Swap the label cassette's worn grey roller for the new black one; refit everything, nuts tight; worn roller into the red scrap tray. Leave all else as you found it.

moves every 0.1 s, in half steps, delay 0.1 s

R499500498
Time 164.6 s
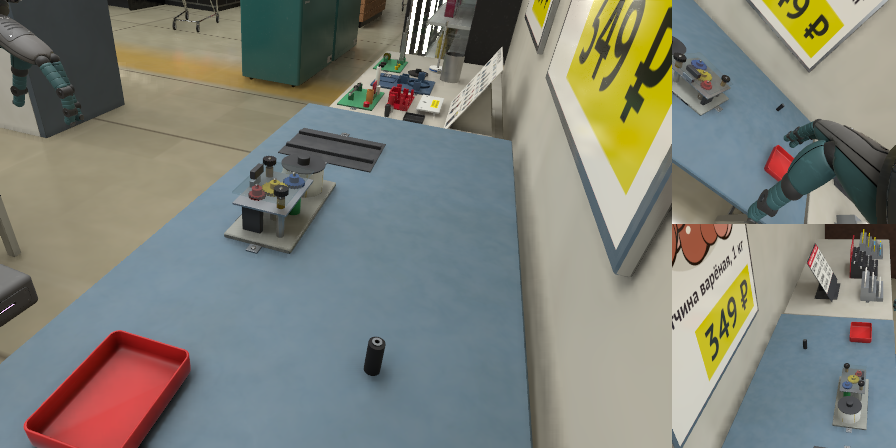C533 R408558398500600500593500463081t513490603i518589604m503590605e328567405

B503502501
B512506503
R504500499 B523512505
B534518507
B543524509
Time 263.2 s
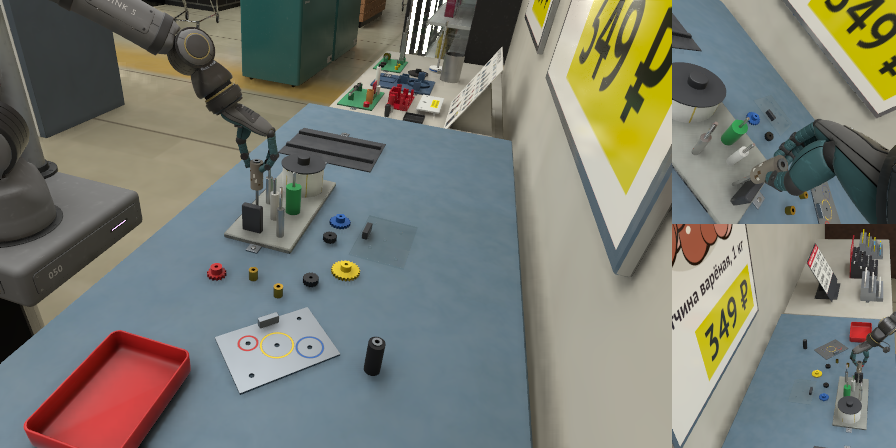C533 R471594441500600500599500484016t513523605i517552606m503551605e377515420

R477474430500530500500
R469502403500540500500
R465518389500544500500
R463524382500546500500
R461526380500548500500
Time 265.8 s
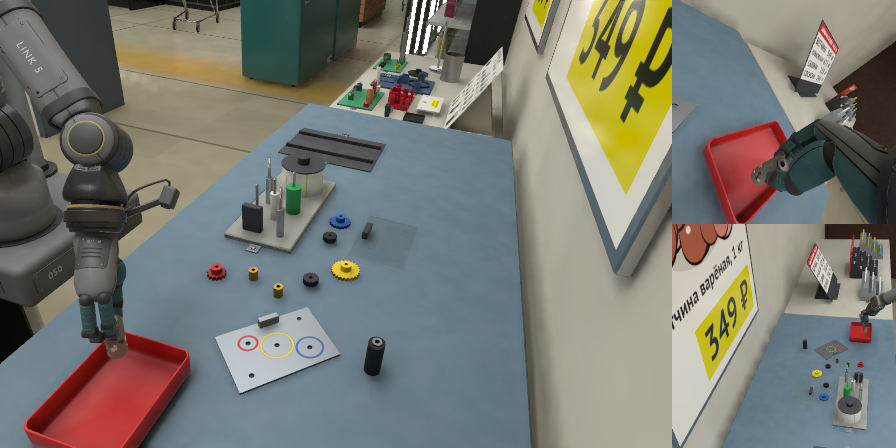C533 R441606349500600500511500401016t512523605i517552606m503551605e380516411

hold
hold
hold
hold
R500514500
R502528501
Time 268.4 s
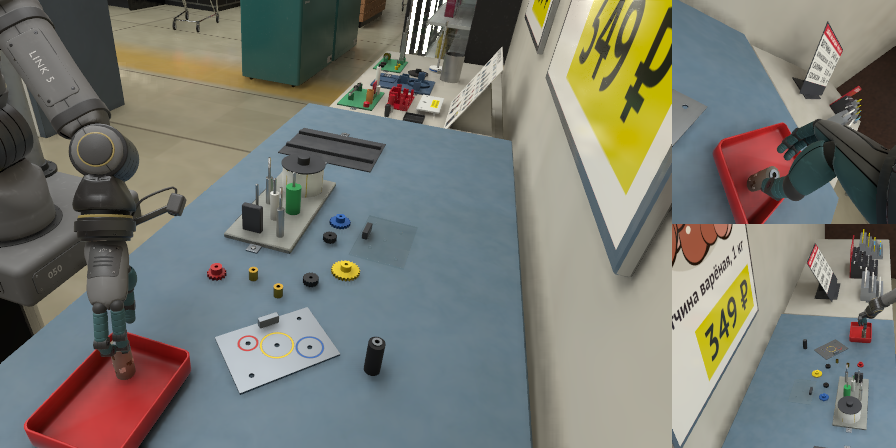C533 R445608350502600500515500401037t513515605i518564605m503564605e384516411

R620496515491470496500
R628500514491468496500
R630502514490466494500
R628502514490466494500
R628504514492466494500
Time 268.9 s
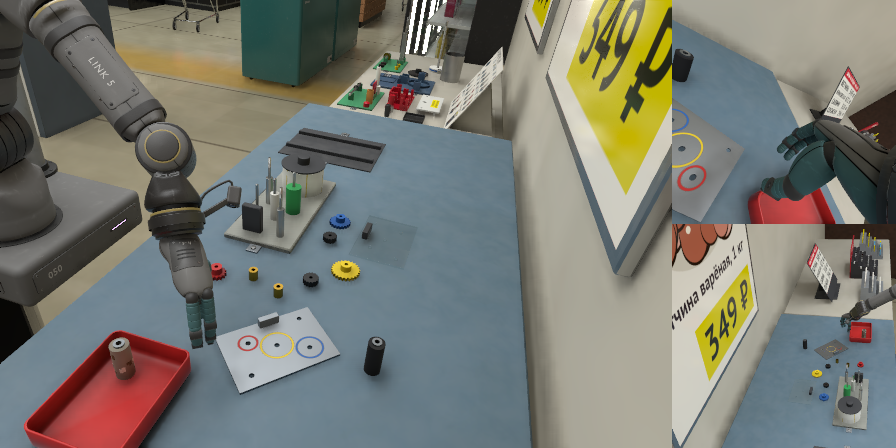C533 R470607352505600495536493407037t513515605i518564605m503564605e395520411

R628502514492466494500
R630502514490466494500
R630502514490466494500
R628504513490466494500
R628504513490468494500
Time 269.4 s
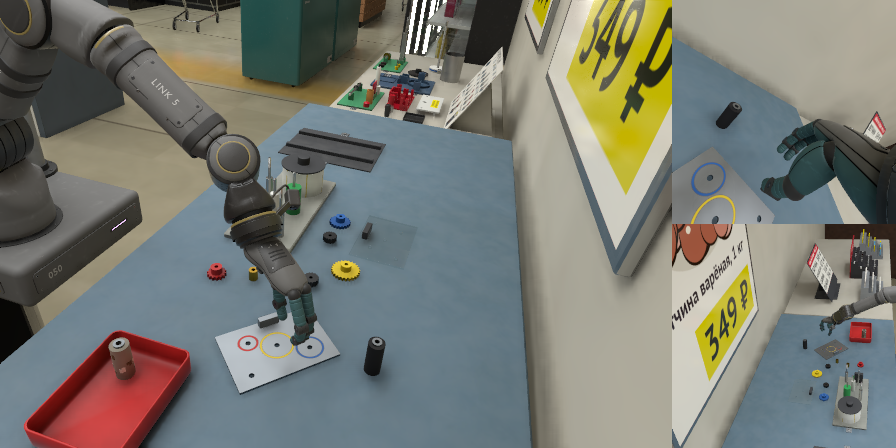C533 R495607355509599490556487418037t513515605i518564605m503564605e409529408

R624502512490468494500
R615504512492470494500
R587512507495476495500
R557520503497484497500
R529518500497492497500
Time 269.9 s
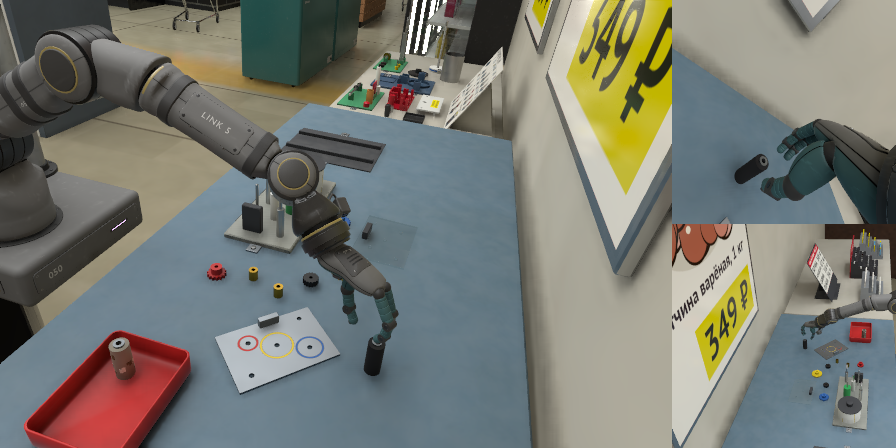C533 R521609358514598487573481434037t513515605i518564605m503564605e421544402

hold
hold
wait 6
R498500499
hold
hold
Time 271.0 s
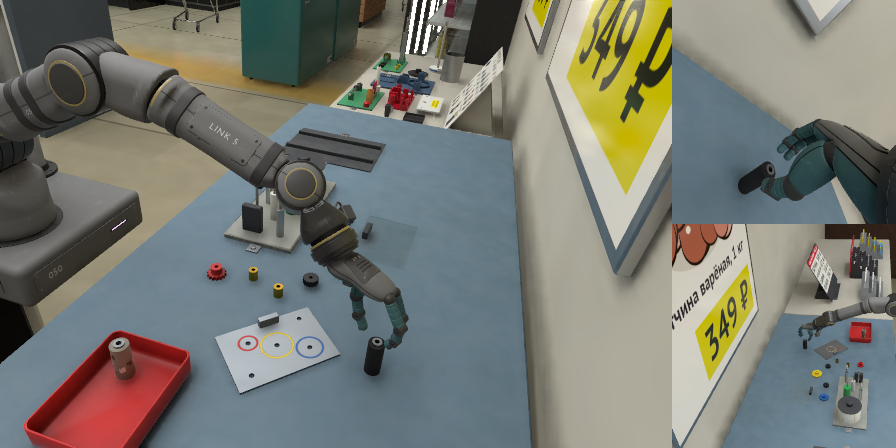C533 R523611358516598486574479436037t513515605i518564605m503564605e423547402

hold
R501512498
R503524495
R503532495
R503532495t500503500i500497500m500497500
R503522497t500505500i500495500m500495500
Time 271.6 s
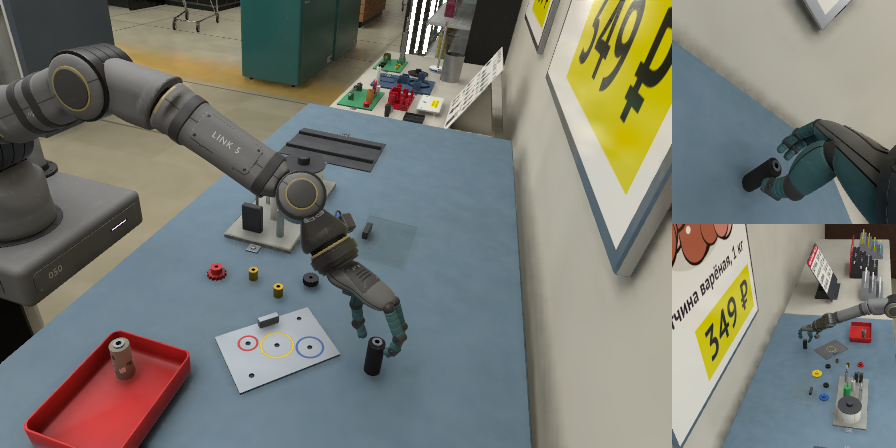C533 R524615358516598486574479436037t513515605i518564605m503564605e424549401

R501514498t500505500i500495500m500495500
Rt500505500i500495500m500495500
Rt500504500i500494500m500495500
R499500498t500504500i500495500m500495500
Rt500505500i500494500m500495500
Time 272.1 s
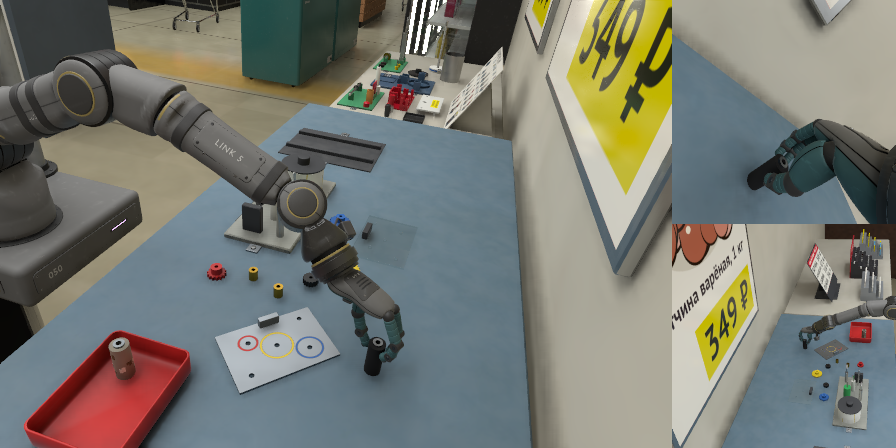C533 R524618357516598486574479436022t513521605i518556606m503556605e425551402

Rt499500500i500494500m500495500
Ri500499500m500494500
Rt500505499i499497499m500499499
Rt501513497i499495498m500499499
Rt502516496i499493498
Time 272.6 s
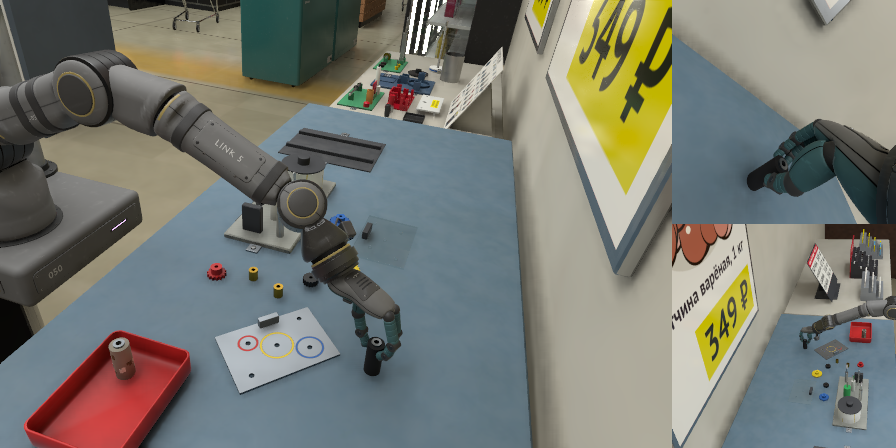C533 R524618357516598486574479436019t513521605i518552606m503552606e425551401

Rt501512497i500494498
Ri500493497m501496498
Ri500492497
R498488501t501511497
R497468503t501512497
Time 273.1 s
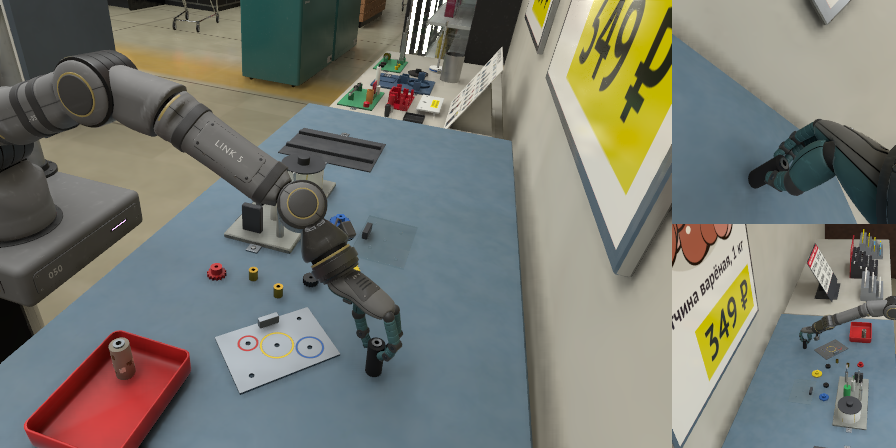C533 R524618357516598486574479436017t513523605i518552605m504553605e425551401

R485452521500498500500m500496499
R470444548500492500500
R452446575500486500500t501513497
R439448596500480500500i499492498
R431454604501478502500t502515496i499491498m500495498e427412543
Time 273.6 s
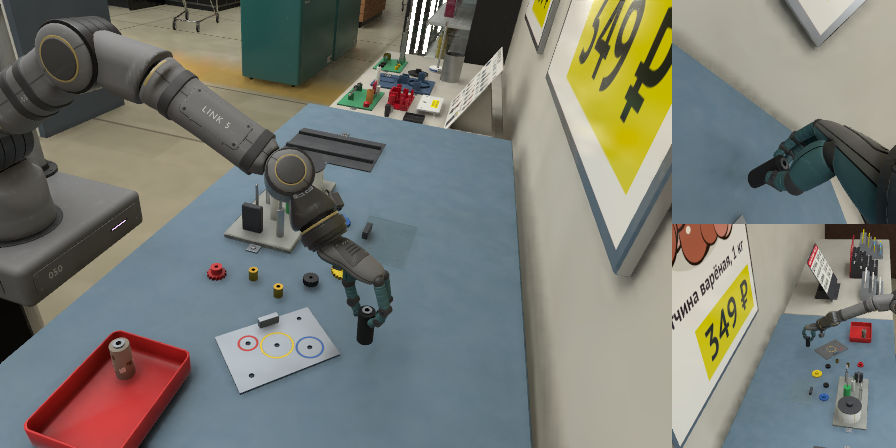C533 R519608366517598487577478440017t513523605i518552605m504553605e420541405

R426456609501478502500e420422541
R427456611501478502500e417430539
R427456613500478500500i499491497e415440538
R427456611501480502500
R427458611501478502500
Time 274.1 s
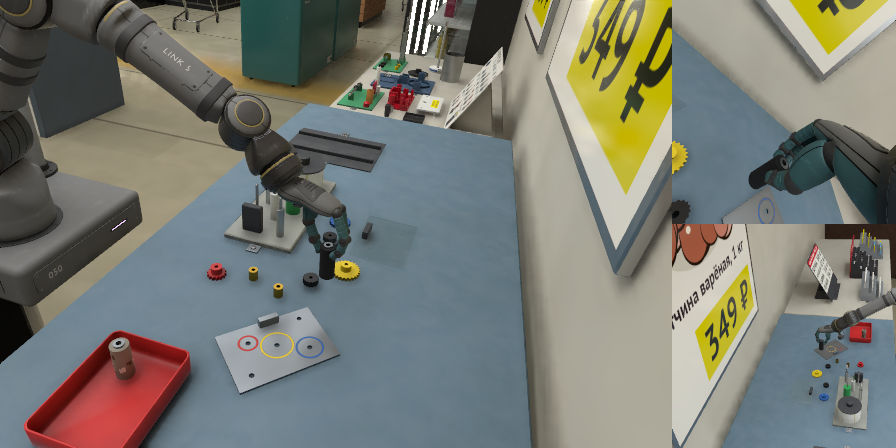C533 R504599389519598489585478453016t513523605i518552606m503553605e404525415

R429458611502478501500
R429458611502478501500
R429458611501478502500
R429458611500478500500
R429462611500478500500
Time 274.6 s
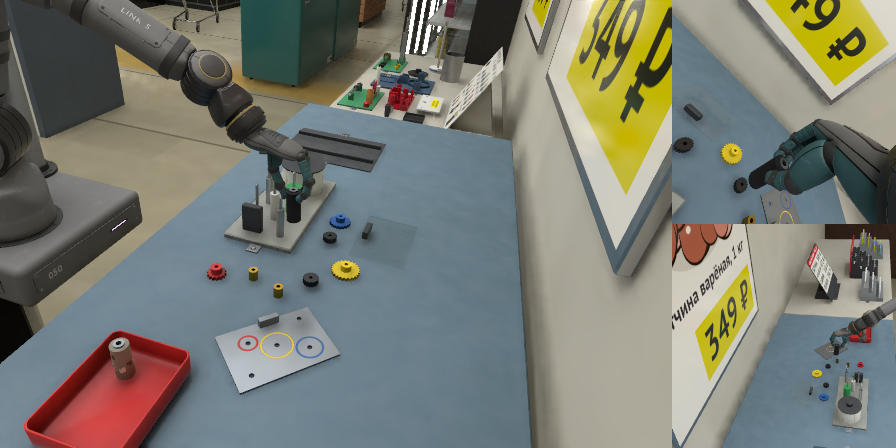C533 R489590413520598493592479467016t513523605i518552606m503553605e385517418

R427468613500478500500
R431482610501480502500
R435500603501480502500
R448518583501484502500
R465530555
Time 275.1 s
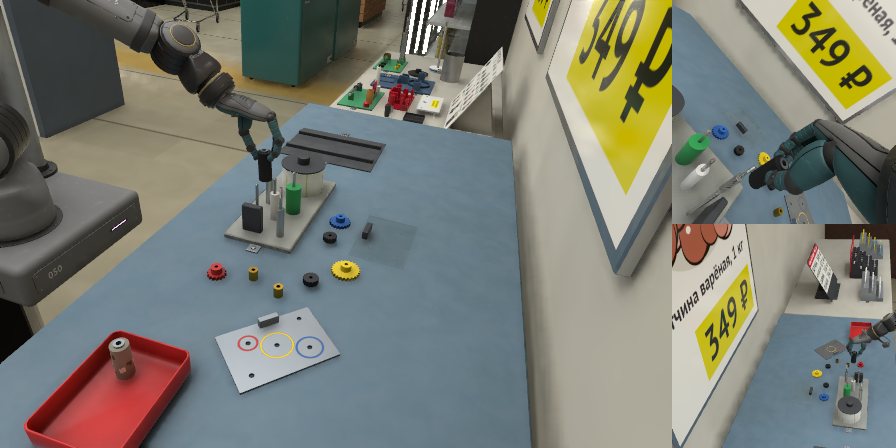C533 R475585436521598496596478481016t513523605i518552606m503553605e371514418

R483530528500494500500
R492520510
hold
R499502498
hold
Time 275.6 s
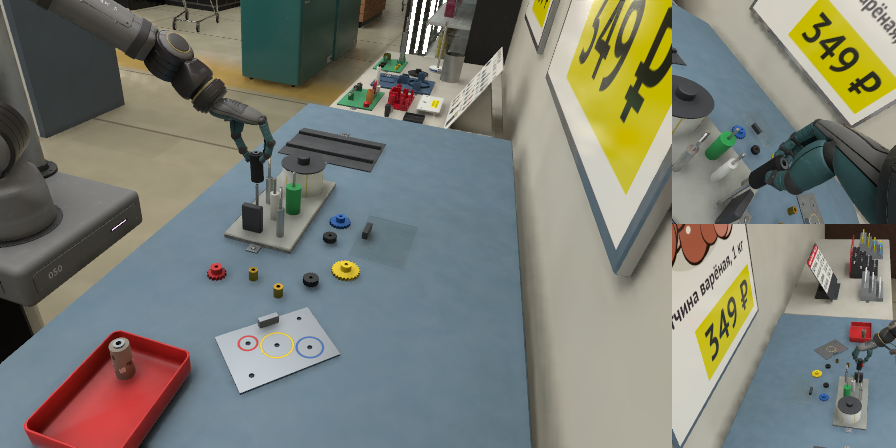C533 R471590442521598496596478485016t513523605i518552606m503553605e370514418

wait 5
R503500497
hold
hold
hold
hold
R499500498501500504500
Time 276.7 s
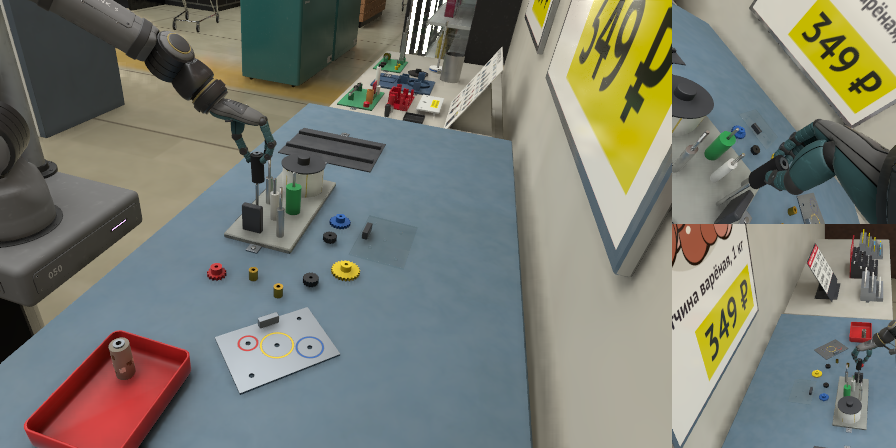C533 R471590441521598496596479485016t513523605i518552606m503553605e370514419

R500500500502500506500
R500500500502500508500
R500502500502500508500t500515496i500491497
hold
R502502499
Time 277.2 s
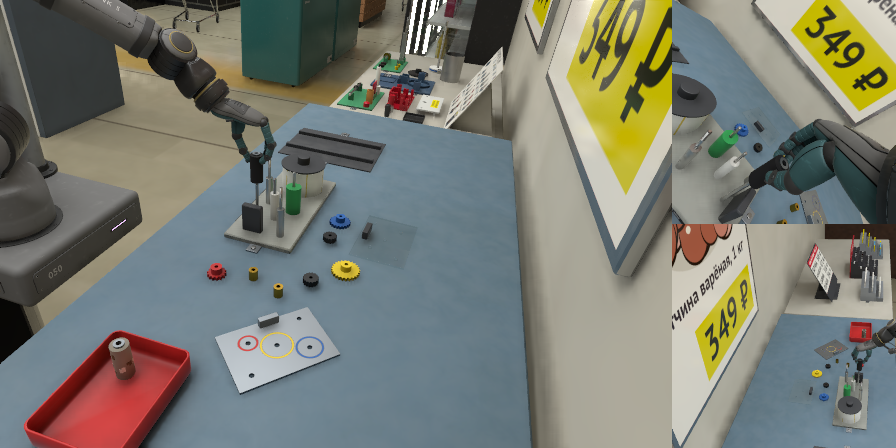C533 R471590442517598497597482484016t513523605i518552606m503553605e371514419

R501504498
R501508498
R501510498
R499510498
R499508498t502515495
